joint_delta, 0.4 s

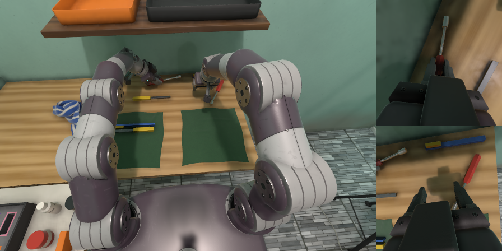R joints -8 5 46 73 -6 25 11, 572 -130 820, 50 2 -86, 4 -100 0, 70. L joints -1 44 30 37 34 49 -98, 681 80 783, 37 -43 -82, -93 -22 -31, 21. Torso joints 485. Base. Head -6 56. Camera 13 -7 1349, 55 -5 -83, -10 -100 0

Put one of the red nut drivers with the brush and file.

R500499500501500500500500 L502465512522499504499490 B500500500 E501500
